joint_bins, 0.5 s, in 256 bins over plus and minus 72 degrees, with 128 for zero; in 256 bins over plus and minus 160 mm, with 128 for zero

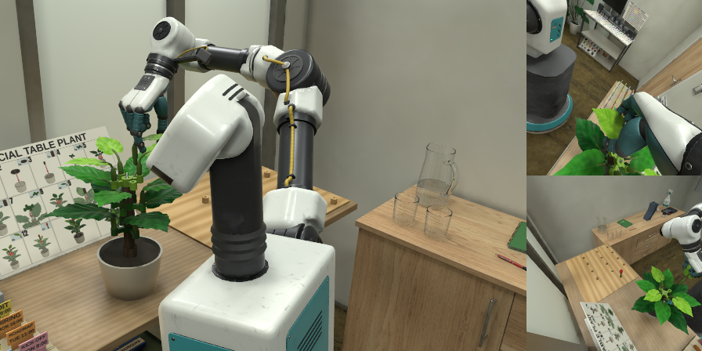R joints -12 132 71 -9 94 87, 419 -369 403, -10 1 -99, 16 99 0, 22, tips 15 20 124, 16 69 125, 6 44 65, -10 42 57, -22 41 52. Torso joints 273. Base. Camera -237 531 823, 37 -84 -40, -90 -43 6

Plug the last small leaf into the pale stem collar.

124 124 132 127 112 147 19 129 127 128 128 128 128 128 128 128 128 128 128 128 128 128 128 128 128 128
